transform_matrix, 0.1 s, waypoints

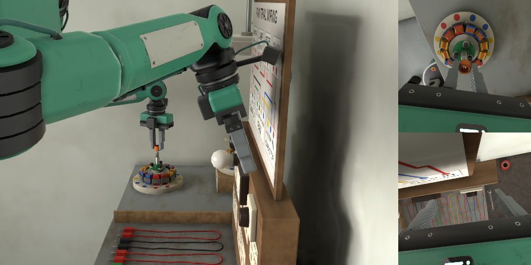R 573 -246 410, 35 0 -94, 0 -100 0, 110. L 338 531 150, 0 0 -100, 92 -40 0, 22. Base. Camera 503 -928 653, -1 96 -30, 100 1 1
right matrix: 0.938 0.001 0.347 0.573 0.001 -1.000 0.001 -0.246 0.347 -0.001 -0.938 0.410; gripper: 0.110
left matrix: 0.400 0.917 0.002 0.338 0.917 -0.400 -0.002 0.531 -0.001 0.002 -1.000 0.150; gripper: 0.022
base: 0.000 0.000 0.000

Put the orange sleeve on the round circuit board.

right matrix: 0.940 0.001 0.340 0.573 0.000 -1.000 0.003 -0.247 0.340 -0.003 -0.940 0.409
left matrix: 0.398 0.918 -0.001 0.336 0.918 -0.398 0.004 0.532 0.003 -0.003 -1.000 0.148; gripper: 0.011
